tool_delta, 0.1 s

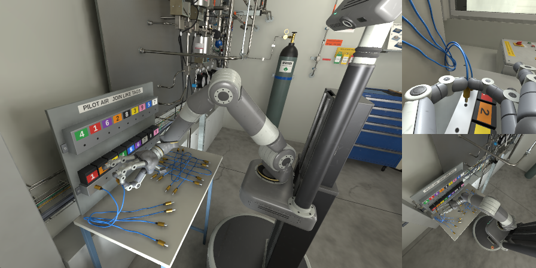R -276 500 534, -54 27 -80, -10 -96 -26, 0, tips 0 -15 158, 30 95 176, 0 7 160, -30 95 176. Camera 1353, 3 45 89, 100 -6 0

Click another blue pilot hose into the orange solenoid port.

R483500503499500500501t500507496i500501500m500488492r500500500
